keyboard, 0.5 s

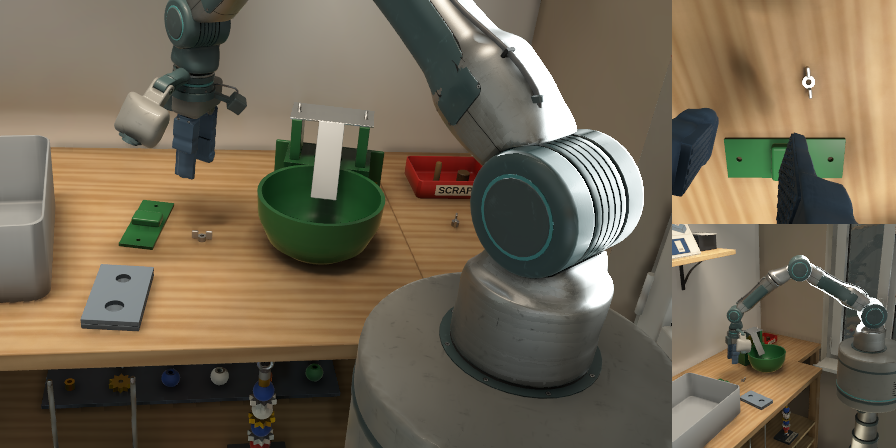R -185 623 1214, -6 100 3, -36 0 -93, 46. Base. Camera 741, 5 50 86, 100 -9 0

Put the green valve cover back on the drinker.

> a61 f61 s15 k1 q16 l3
